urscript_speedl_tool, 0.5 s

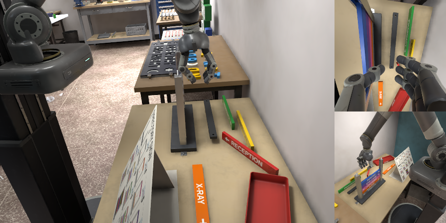R 90 379 953, 12 99 0, 99 -12 -3, 28, tips 0 -26 176, 30 25 178, 0 25 178, -30 25 178. Base. Camera 623, -5 48 88, 100 9 0

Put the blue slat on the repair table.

speedl(in_tool([0.043, -0.154, 0.064, 0.00, 0.00, 0.00]), a=5)
rq_move(222)
set_thumb([0.000, 0.012, -0.003])
set_index([0.000, -0.008, -0.001])
set_middle([0.000, -0.008, -0.001])
set_ring([0.000, -0.008, -0.001])
set_base([0.000, 0.000, 0.000])
